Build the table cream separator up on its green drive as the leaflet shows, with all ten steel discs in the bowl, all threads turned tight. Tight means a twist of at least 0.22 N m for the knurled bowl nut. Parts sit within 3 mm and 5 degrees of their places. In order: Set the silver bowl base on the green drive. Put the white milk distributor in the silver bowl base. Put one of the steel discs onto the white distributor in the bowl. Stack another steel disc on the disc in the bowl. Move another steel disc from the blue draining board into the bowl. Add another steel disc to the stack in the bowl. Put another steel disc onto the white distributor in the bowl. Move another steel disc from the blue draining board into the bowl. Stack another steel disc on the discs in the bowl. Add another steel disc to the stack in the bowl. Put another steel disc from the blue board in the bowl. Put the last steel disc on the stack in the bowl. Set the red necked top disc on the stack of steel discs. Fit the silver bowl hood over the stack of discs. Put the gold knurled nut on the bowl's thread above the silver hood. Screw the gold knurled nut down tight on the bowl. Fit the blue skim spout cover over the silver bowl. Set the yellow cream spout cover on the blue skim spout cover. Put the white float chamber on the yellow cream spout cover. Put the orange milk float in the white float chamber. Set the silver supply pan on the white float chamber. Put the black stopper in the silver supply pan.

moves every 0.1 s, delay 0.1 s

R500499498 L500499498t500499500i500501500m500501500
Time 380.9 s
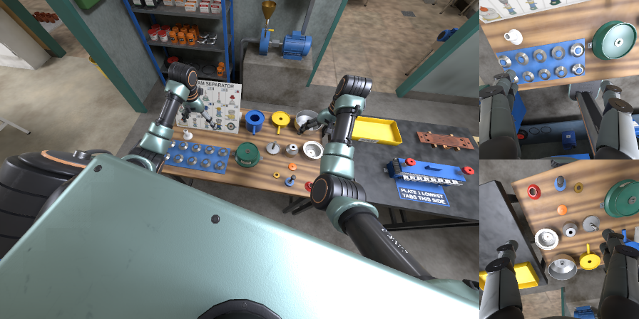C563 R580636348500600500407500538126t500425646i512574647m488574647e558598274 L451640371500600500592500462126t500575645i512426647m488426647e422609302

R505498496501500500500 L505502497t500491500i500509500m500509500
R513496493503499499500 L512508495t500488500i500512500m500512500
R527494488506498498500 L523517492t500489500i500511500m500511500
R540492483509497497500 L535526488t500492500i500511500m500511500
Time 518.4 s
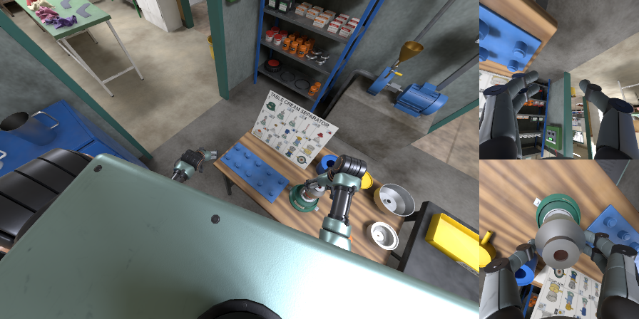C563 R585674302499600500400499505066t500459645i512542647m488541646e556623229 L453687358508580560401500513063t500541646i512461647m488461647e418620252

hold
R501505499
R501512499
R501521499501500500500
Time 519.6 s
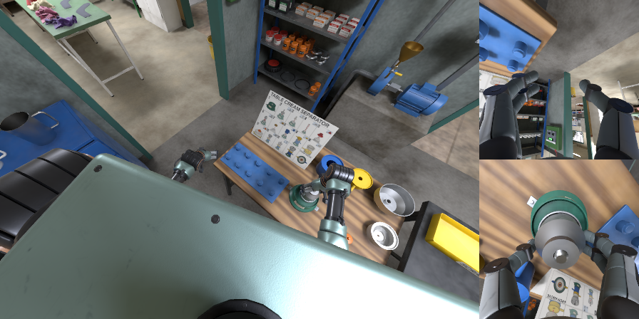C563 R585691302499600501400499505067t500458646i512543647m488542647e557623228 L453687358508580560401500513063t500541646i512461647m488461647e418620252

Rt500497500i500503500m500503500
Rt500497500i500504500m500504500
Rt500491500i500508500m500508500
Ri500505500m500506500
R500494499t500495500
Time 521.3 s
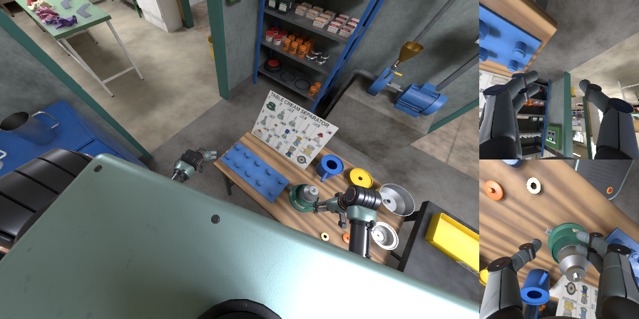C563 R591681276498600501401498513052t500464646i512534647m488534647e566622201 L453687358508580560401500513063t500541646i512461647m488461647e418620253

R518535463500504500500t500505499i500496499m500496499
R518537465500504500500t500499501i500501500m500501500
R517538468500504500500
R513533475
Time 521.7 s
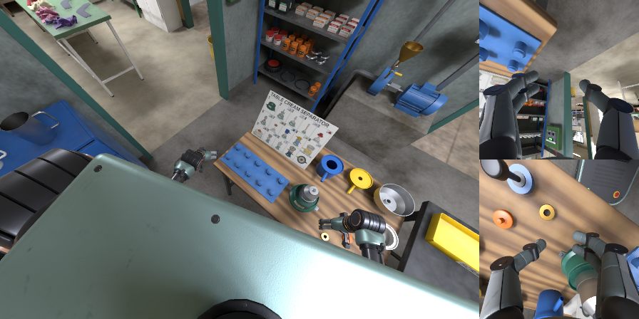C563 R600698259498600501402498520044t500469645i512530646m488530646e574616187 L453687358508580560401500513063t500541646i512461647m488461647e418620253

R508527483500501500500
R504520491500501500500
R501515497
R499509500
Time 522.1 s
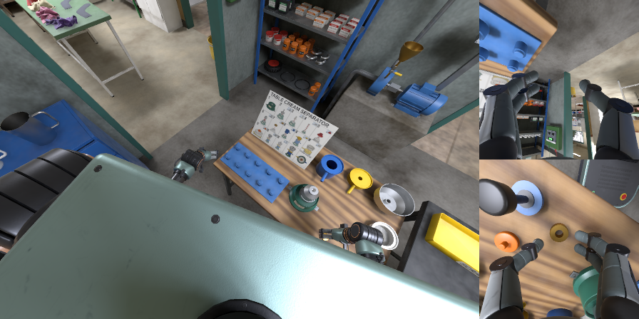C563 R603708252497600501402497522048t500467646i512532646m488532646e574616187 L453687358508580560401500513063t500541646i512461647m488461647e418620253

R499503500
hold
R500499499
Rt500501500i500499500m500499500
R500503499t500503499i500498500m500498500
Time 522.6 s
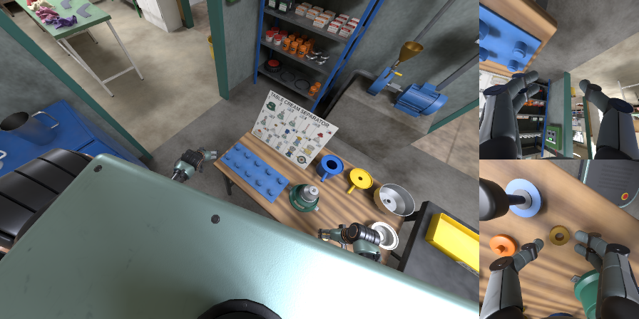C563 R603711252497600501402497522048t500467646i512532646m488532646e574616188 L453687358508580560401500513063t500541646i512461647m488461647e418620253

R500508500t500510498i500493499m500493499
R500512500501500499500t500504499i500497500m500498500
R500515500t500510498i500492499m500492499
R500512499t500497501i500501501m500501501
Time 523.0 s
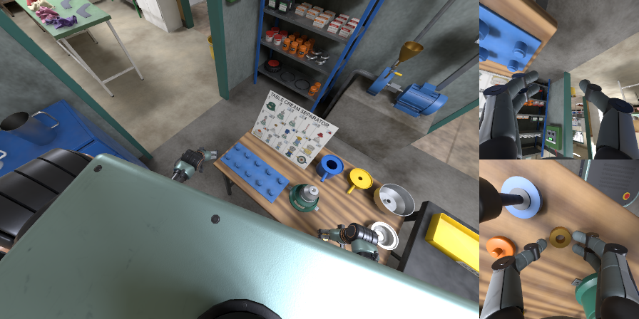C563 R603714252498600501402498522037t500473644i512528646m488528646e573617190 L453687358508580560401500513063t500541646i512461647m488461647e418620253

R500507500t500498501i500500501m500500501
R500503500t500498501i500500501m500501500
Rt500509498i500493498m500493498
Rt500516496i500487497m500488497
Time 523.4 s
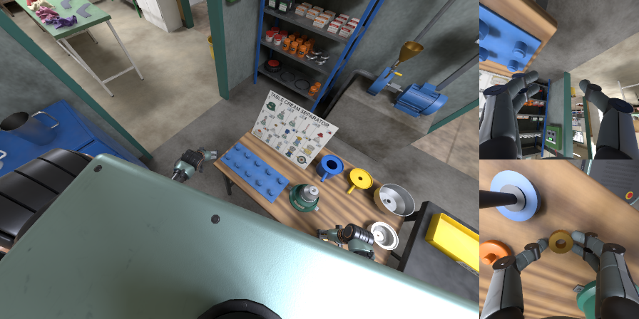C563 R603718253498600501402498522037t500473645i512527647m488527646e572618192 L453687358508580560401500513063t500541646i512461647m488461647e419620253

Rt500518494i500485495m500486496
hold
R499500499t500517494i500485496m500487497
hold
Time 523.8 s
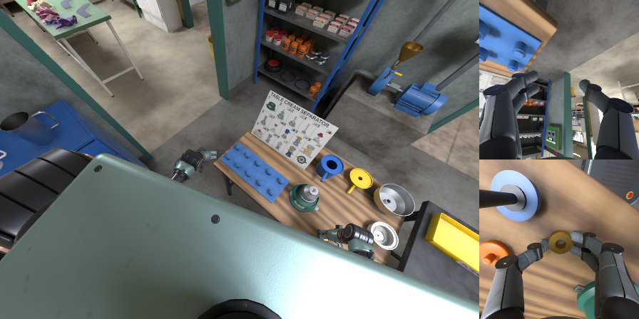C563 R603718253498600501402498522029t500477644i512524646m488523646e572618192 L453687358508580560401500513063t500541646i512461647m488461647e418620253

hold
R499495499i500486496
R499488500
R498476506500495500500
R494465514500488500500
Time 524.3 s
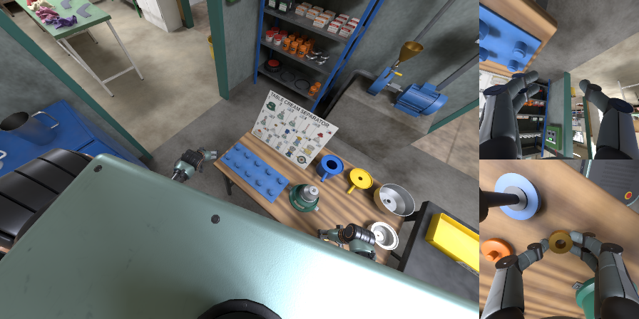C563 R603713254498600501402498519029t500477644i512524646m488523646e572617190 L453687358508580560401500513063t500541646i512461647m488461647e418620252

R490459521500481500500
R486456528500476500500
R485456533500473500500
R485459535499472500500
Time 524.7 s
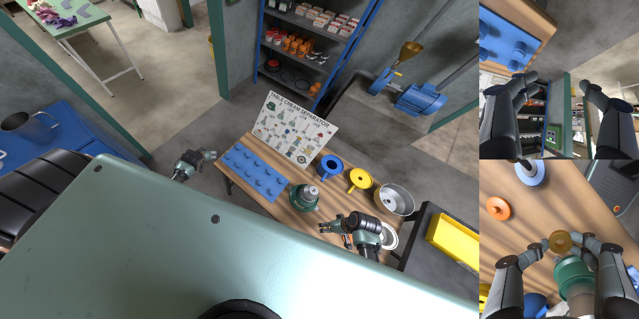C563 R599697263498600501400498492029t500477644i512524646m488523646e572618191 L453687358508580560401500513063t500541646i512461647m488461647e418620253

R484460538500471500500
R484463539500472500500
R484467541500473500500
R484470545500473500500
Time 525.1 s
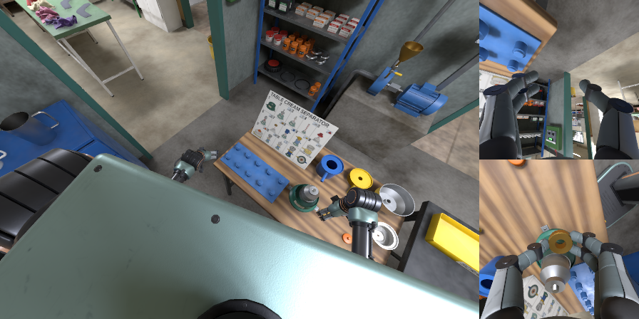C563 R592681279498600500412498452029t500477644i512524646m488523646e567622203 L453687358508580560401500513063t500541646i512461647m488461647e418620252

R484475545500475500500
R485481544500477500500
R489489535500482500500
R494500519500489500500
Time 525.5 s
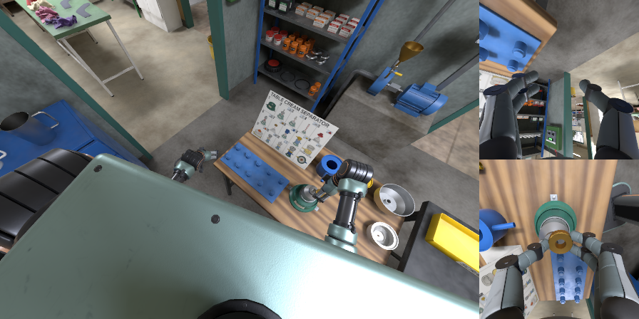C563 R586672300498600499436498423029t500477644i512524646m488523646e557623227 L453688358508580560401500513063t500541646i512461647m488461647e419620252

R497507507500494500500
R499510501
R500508499501500500500
hold
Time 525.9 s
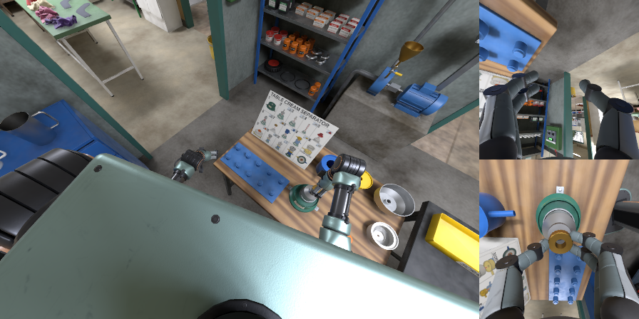C563 R585676302498600498441498420029t500477644i512524646m488523646e556623230 L453687358508580560401500513063t500541646i512461647m488461647e418620252

hold
R500499499
hold
R500501499
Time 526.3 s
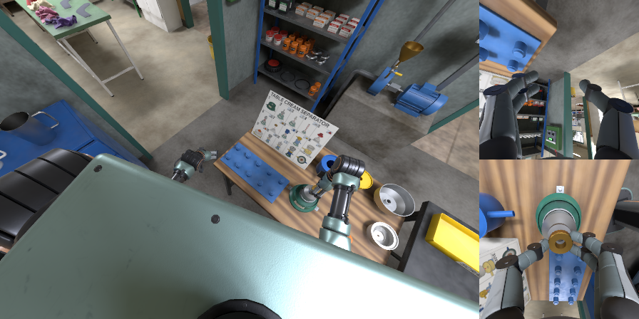C563 R585676302498600499440498420029t500477644i512524646m488523646e556623229 L453688358508580560401500513063t500541646i512461647m488461647e418620252

R501504499
R500505499
R500505500
R500504500500505500500
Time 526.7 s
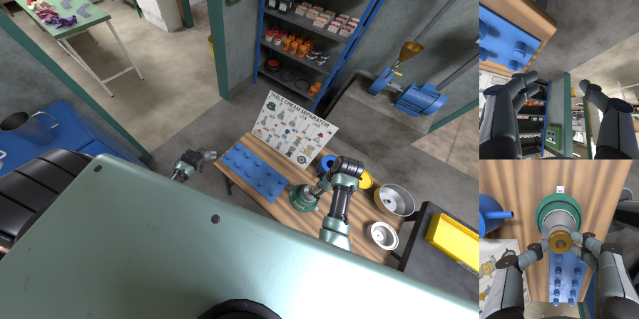C563 R585678302498600499440498420029t500477644i512524646m488523646e556623229 L453687358508580560401500513063t500541646i512461647m488461647e418620252

R500501499500513500500
R501501498500527500500
R501501498500544500500
R501501498500554500500
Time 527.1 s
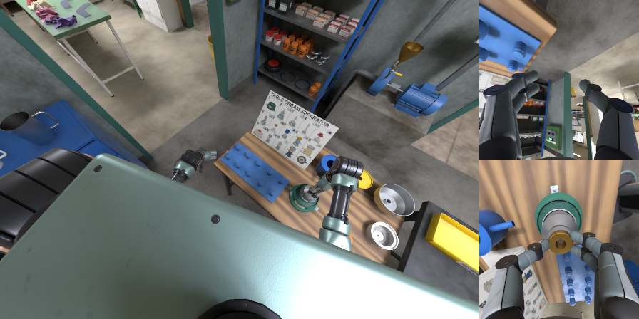C563 R586678302498600499421498439029t500478644i512524646m488523646e557623229 L453688358508580560401500513063t500541646i512461647m488461647e419620252

R500501498500558500500m500486496
R500501498500559500500
R500501498500558500500
R499501498500559500500
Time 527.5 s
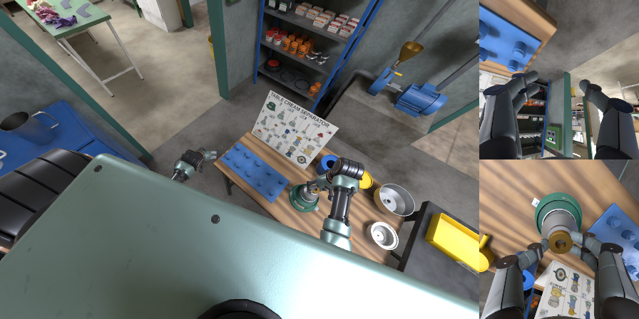C563 R586678302498600501402498518029t500477644i512524646m488523646e557623228 L453688358508580560401500513063t500541646i512461647m488461647e419620252

R499501499500559500500
R499501499500558500500
R499501498500559500500
R499501498500558500500
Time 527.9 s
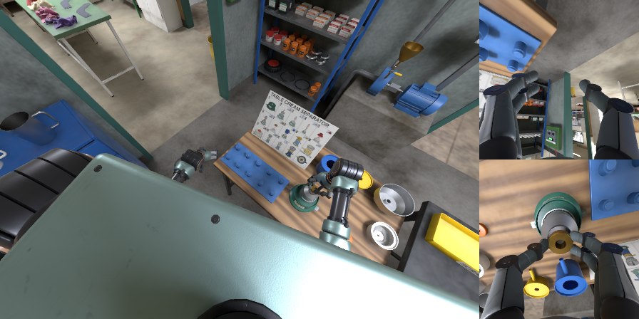C563 R586678302500600502448498585029t500477644i512523646m488523646e556623227 L453688358508580560401500513063t500541646i512461647m488461647e419620252

R499501499500559500500
R499501499500558500500
R499501499500559500500
R499501499500558500500
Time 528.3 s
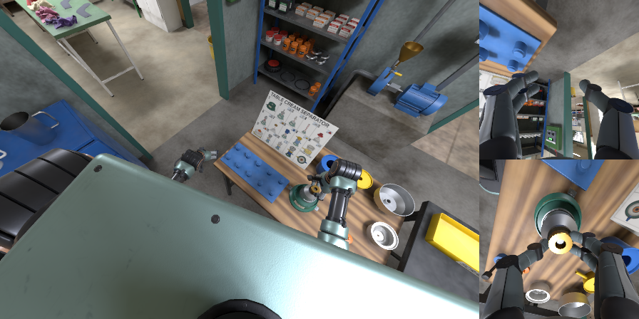C563 R585679302502600501540498592029t500477644i512523646m488523646e555623227 L453688358508580560401500513063t500541646i512461647m488461647e419620252

R499501500500558500500
R499501500500559500500
R500501500500557500500
R500501500501558500500
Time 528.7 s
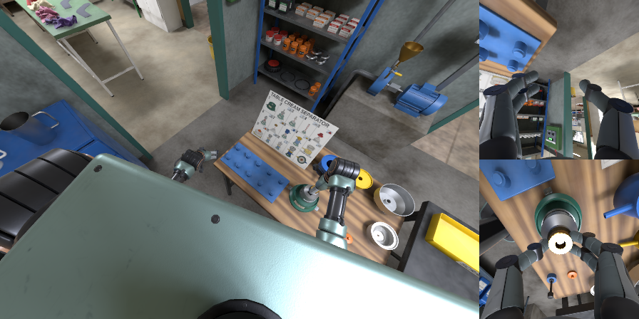C563 R585679302502600500591498541029t500477644i512523646m488523646e554623228 L453688358508580560401500513063t500541646i512461647m488461647e419620252

R500501500501558500500
R500501500500557500500
R500501500500559500500
R501501500500559500500
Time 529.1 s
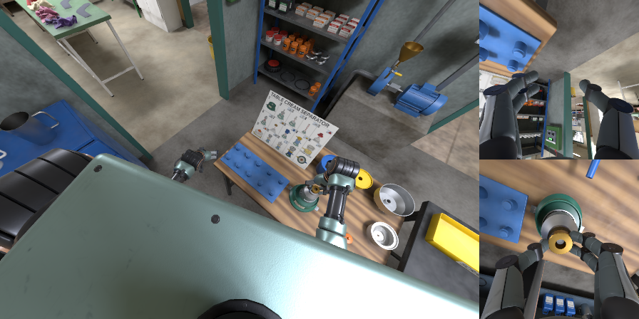C563 R585679302502600499592498461029t500477644i512523646m488523646e554623229 L453688358508580560401500513063t500541646i512461647m488461647e419620252

R501501499500559500500
R501501499500559500500
R501501499500559500500
R501501499500549500500
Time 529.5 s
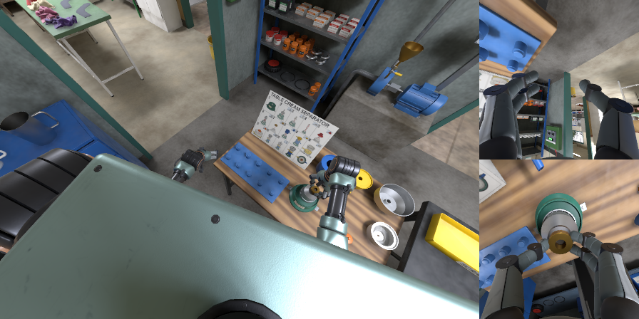C563 R585679302500600498531498405029t500477644i512523646m488523646e555623230 L453688358508580560401500513063t500541646i512461647m488461647e419620252

R501501499500537500500
R501501499500522500500
hold
hold
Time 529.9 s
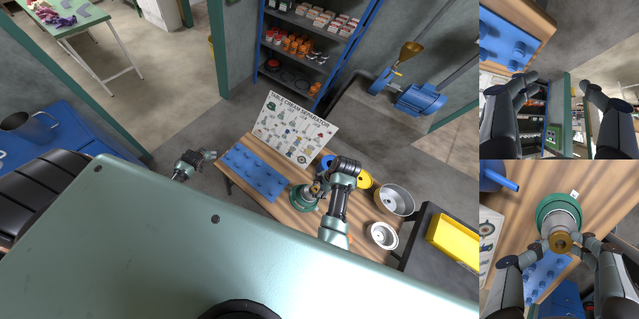C563 R585679303499600498485498401029t500478644i512523646m488523646e556623230 L453688358508580560401500513063t500541646i512461647m488461647e419620252

R501500498500501500500i500487496
R500500499500503500500t500508498i500494499m500494499
R500500499501504500500t500499500i500501500m500500501
R500500499501496500500t500498500i500502500m500502500
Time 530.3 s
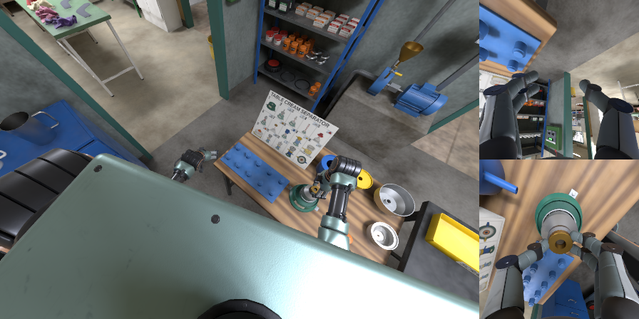C563 R585679302499600498482497402030t500477645i512524646m488523646e556623230 L453688358508580560401500513063t500541646i512461647m488461647e419620252

R500500498500484500500t500497500i500502500m500502500
R500499499500467500500t500497500i500503500m500503499
R500499499500453500500
R499499499500445500500m500502500
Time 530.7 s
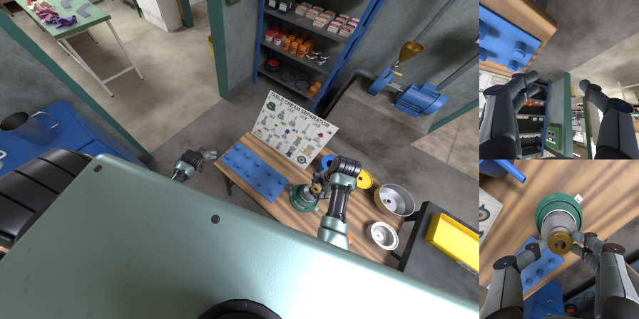C563 R585679302500600498525498403037t500473645i512527647m488526646e555623230 L453688358508580560401500513063t500541646i512461647m488461647e418620252

R499499498500443500500t500498500m500502500
R499499499500443500500i500501500
R500499499500444500500t500498500
R500499499500443500500t500498501
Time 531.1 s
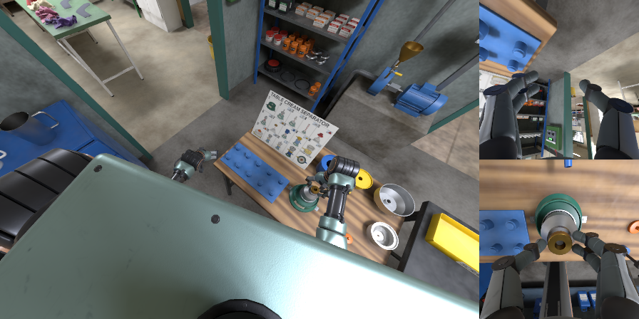C563 R585679302502600498588498453040t500471645i512528647m488528646e554623230 L453687358508580560401500513063t500541646i512461647m488461647e418620252

R500499498500443500500
R500500498500443500500
R500500498500444500500
R500499499500444500500
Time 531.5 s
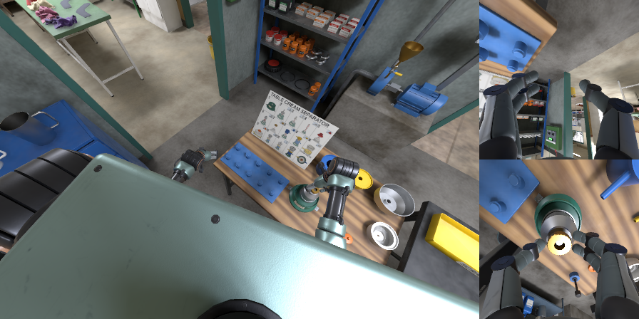C563 R585679302502600499597498524042t500470646i512529647m488528646e554623229 L453688358508580560401500513063t500541646i512461647m488461647e418620252

R501499499500443501500
R501499499500443501500
R500499498500443500500
R500499498501444500500
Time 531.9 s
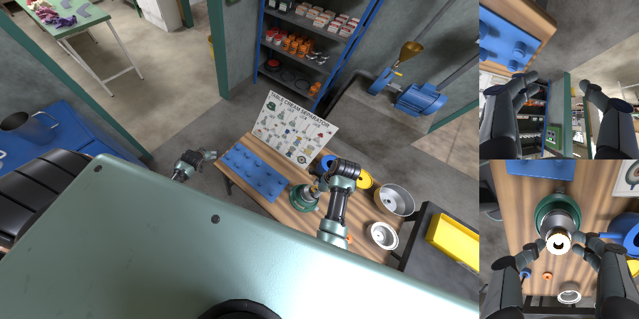C563 R585679302501600501549498587042t500470646i512529647m488528646e554623228 L453688358508580560401500513063t500541646i512461647m488461647e418620252

R500500499500443500500
R500500499500443500500
R500499500500443500500
R501499499500443500500
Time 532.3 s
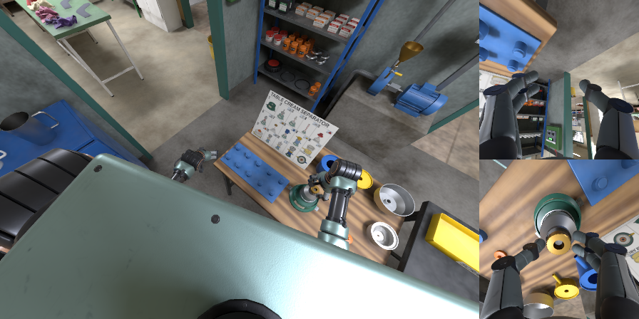C563 R585679302500600502459498591042t500470646i512529647m488528646e555623227 L453687358508580560401500513063t500541646i512461647m488461647e418620252

R501499499500443500500
R501499499500444500500
R500499500500443500500
R500499500500443500500
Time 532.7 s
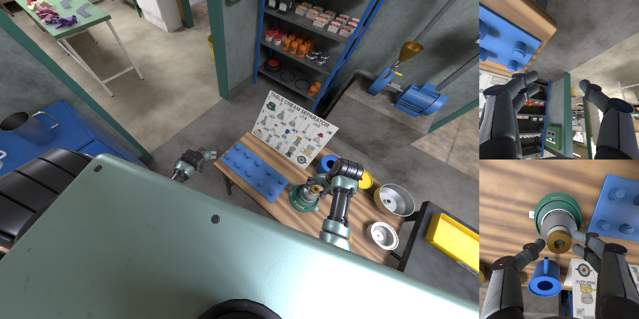C563 R585679302498600501409498541042t500470646i512529647m488528646e556623228 L453688358508580560401500513063t500541646i512461647m488461647e418620252

R500499500500443500500
R500499499500443500500
R500499499500444500500t500505500i500496500m500497501
R499499499500453500500i500495500m500496501
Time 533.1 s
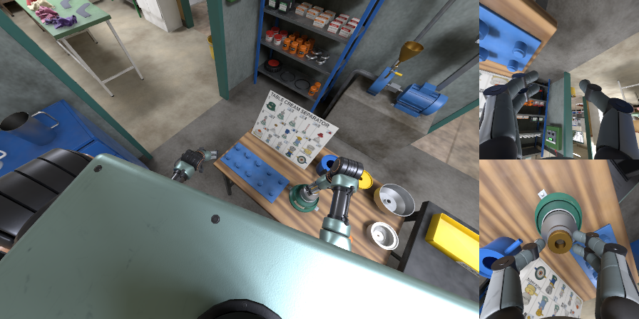C563 R585679302498600499408498460042t500470646i512529647m488528646e557623229 L453688358508580560401500513063t500541646i512461647m488461647e418620252

R499500500500462500500t500506500i500495500m500496500
R500500499501475500500t500505500i500495500m500494500
R500499499501485500500t500505500i500499500m500494500
R500499499500499500500t500506498i500495499m500496499
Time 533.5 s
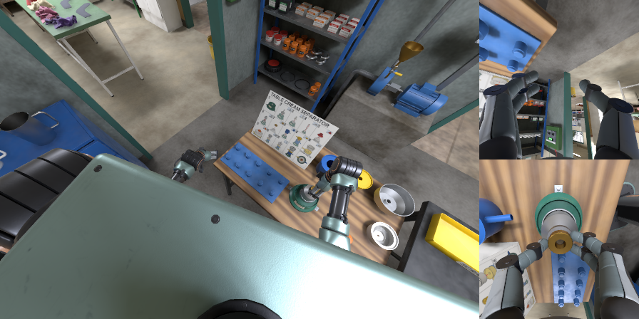C563 R585679302498600499437498422032t500475646i512525647m488524647e556623229 L453688358508580560401500513063t500541646i512461647m488461647e418620252

R500499499500513500500t500511496i500491497m500492497
R500499499500533500500t500514494i500489496m500490496
R500499499500549500500t500513495
R500499499500557500500t500514495i500488497m500489497
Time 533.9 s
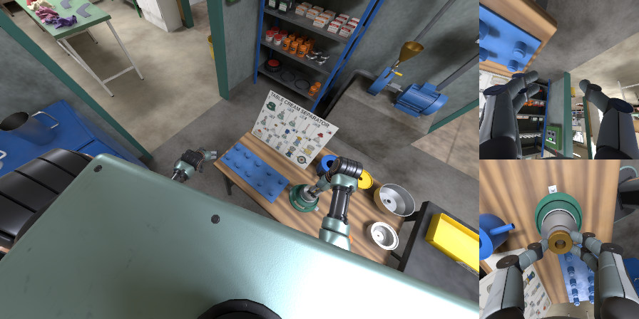C563 R585679302498600499417498444029t500477645i512523646m488523646e556623229 L453688358508580560401500513063t500541646i512461647m488461647e418620252

R500498499500560500500
R500498499500560500500
R500499499500560500500
R499499499500560500500
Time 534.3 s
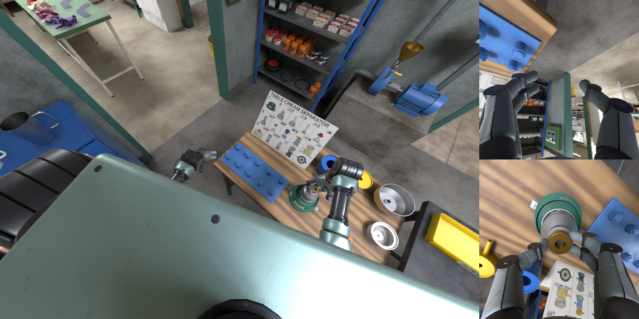C563 R585679302498600501404498528029t500477645i512523646m488522646e556623228 L453687358508580560401500513063t500541646i512461647m488461647e418620252

R499499499500558500500
R499499499501558500500
R499499499500558500500
R499499499500559500500
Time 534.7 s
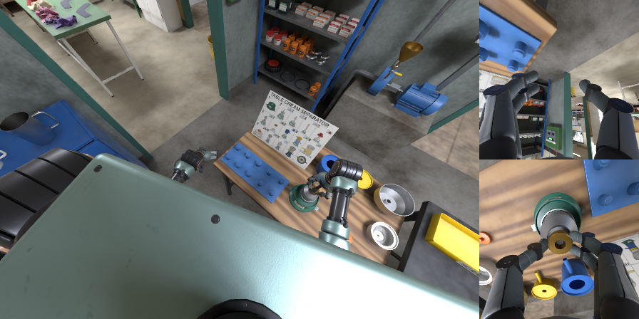C563 R585679302500600502458498591029t500477645i512523646m488522646e556623227 L453687358508580560401500513063t500541646i512461647m488461647e418620252

R499499500500560500500
R499499500500560500500
R499499500500559500500
R499499500500559500500
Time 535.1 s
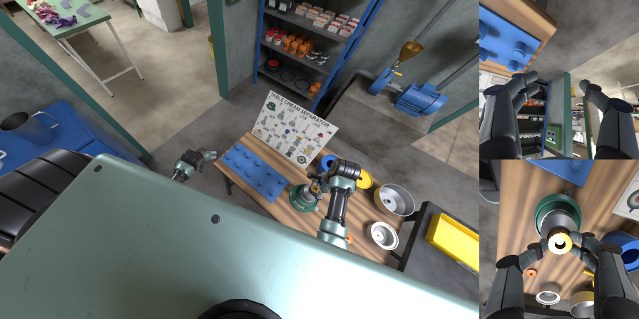C563 R585679302501600501552499585029t500477645i512523647m488522646e554623228 L453688358508580560401500513063t500541646i512461647m488461647e418620252

R500499500500558500500
R500499499500559499500
R500499499500559499500
R500499500501558500500
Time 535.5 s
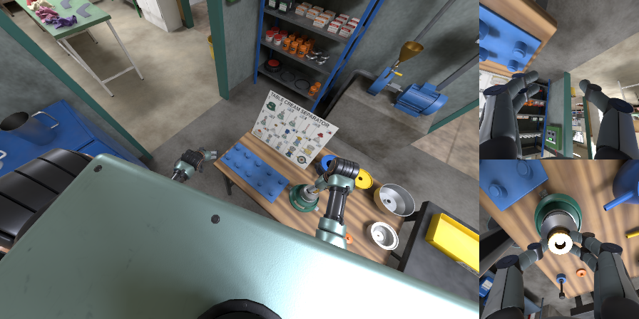C563 R585679302502600499596498526029t500477645i512523647m488522646e554623229 L453688358508580560401500513063t500541646i512461647m488461647e418620252

R500499500501559500500
R500499500500560500500
R500499499500561500500
R501499500500560500500
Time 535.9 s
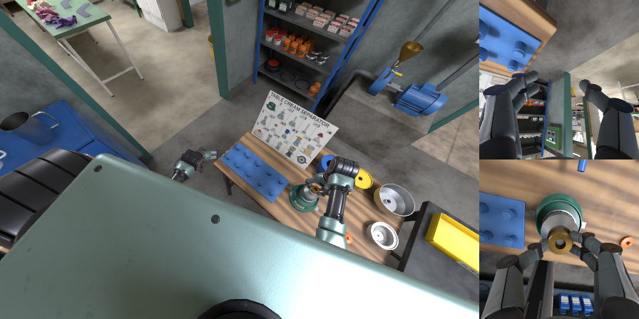C563 R585679302501600498583498445029t500477645i512523647m488522646e554623230 L453687358508580560401500513063t500541646i512461647m488461647e418620252

R501499499500560500500
R500499499500559500500
R500499499500556500500
R500499500500535500500
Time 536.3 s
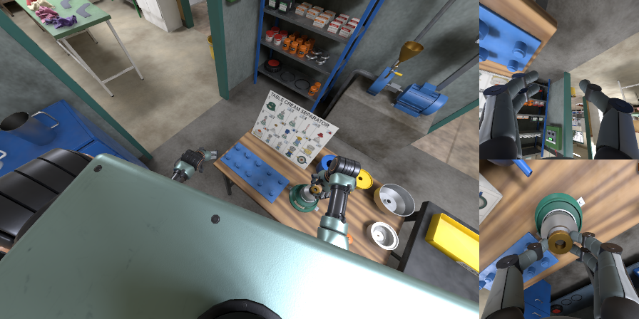C563 R585679302499600498501498400029t500477645i512523647m488522646e556623230 L453688358508580560401500513063t500541646i512461647m488461647e418620252

hold
R500499499501502500500t500513496
hold
hold
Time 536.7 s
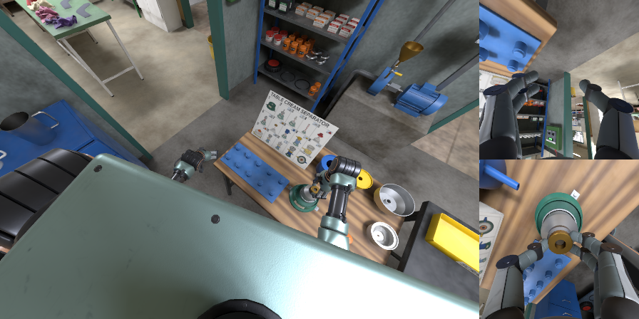C563 R585679302499600498490498401029t500477645i512523647m488522646e556623230 L453688358508580560401500513063t500541646i512461647m488461647e418620252

R500499499500503500500t500510497i500491498m500492498
R500499499500504500500t500504499i500497499m500497499
R500499499500496500500t500499500i500501500m500501500
R500499499500484500500t500498500i500502500m500502500
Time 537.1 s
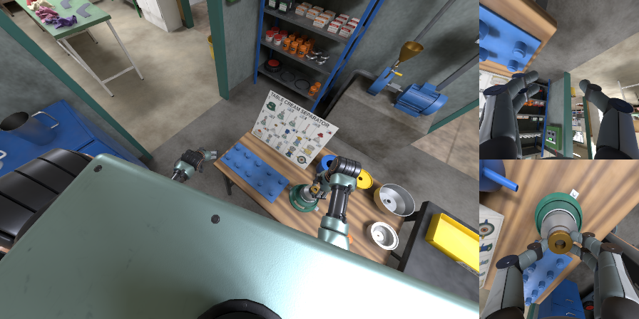C563 R585679302499600498487498401030t500476645i512524647m488523647e556623230 L453688358508580560401500513063t500541646i512461647m488461647e418620252

R500499499500467500500t500497500i500503500m500503500
R500499499500452500500t500496500i500504500m500504500
R500499499500445500500t500496500m500505500
R499499499501445500500m500503500
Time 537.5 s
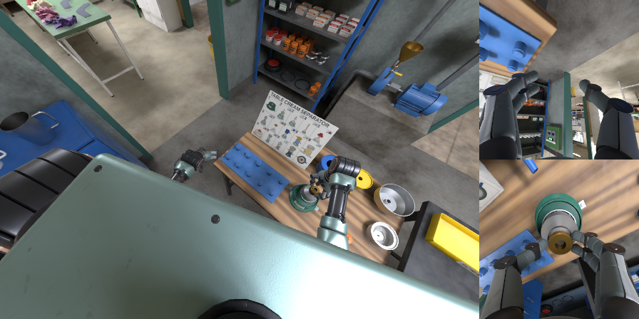C563 R585679302500600497540498408038t500472646i512528647m488527647e555623230 L453688358508580560401500513063t500541646i512461647m488461647e418620252

R499499498501444500500
R499499498500445500500
R500500499500444500500
R500500499500444500500
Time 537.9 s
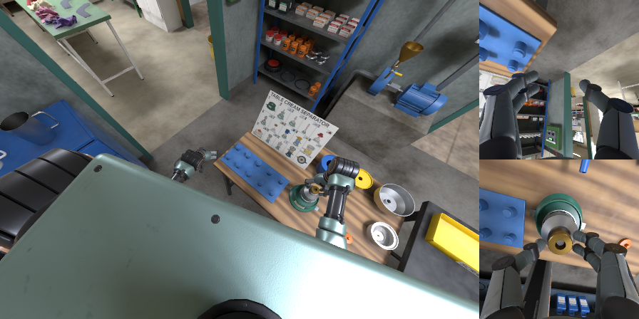C563 R585679302502600499594498466042t500470646i512529647m488529647e554623229 L453687358508580560401500513063t500541646i512461647m488461647e418620252

R500499498500444500500
R500499498500443500500
R500499498500444500500
R500499499500445500500
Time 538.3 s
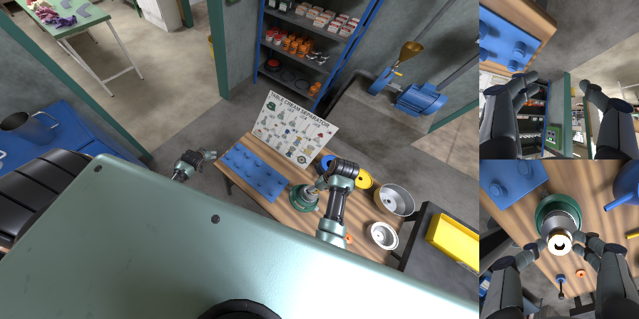C563 R585679302502600500589498546042t500470646i512529647m488529647e554623228 L453688358508580560401500513063t500541646i512461647m488461647e418620252

R500499499500444500500
R501500499500443500500
R501500498500445500500
R501499499500445500500
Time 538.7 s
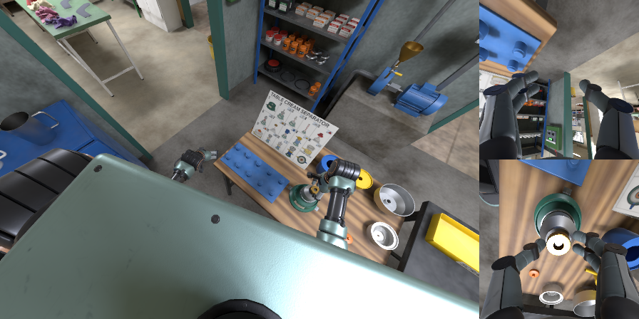C563 R585679302501600501527498596042t500470646i512529647m488529647e554623227 L453688358508580560401500513063t500541646i512461647m488461647e418620252

R500499499500443500500
R500499499500443500500
R500499499500444500500
R501499499500445500500
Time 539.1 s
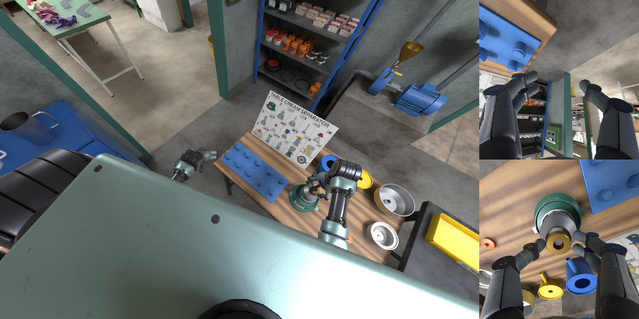C563 R585679302500600502448498586042t500470646i512529647m488529647e555623227 L453688358508580560401500513063t500541646i512461647m488461647e418620252

R501499500500443500500
R500499500500444500500
R500499500500444500500
R500499499500445500500
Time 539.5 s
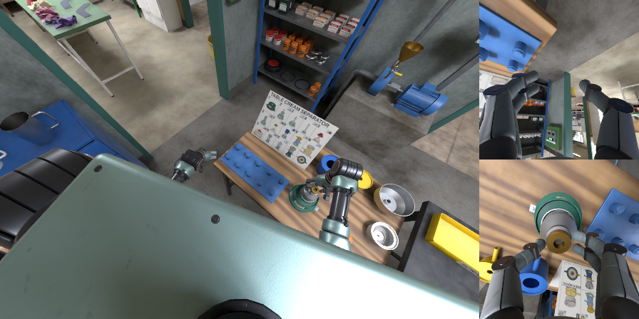C563 R585679302498600501402498520042t500470646i512529647m488529647e556623228 L453688358508580560401500513063t500541646i512461647m488461647e418620252

R500499499500444500500
R500499499500445500500t500504500i500495500m500495500
R500500500500454500500t500505500
R499500500500462500500t500505500i500494500m500495500
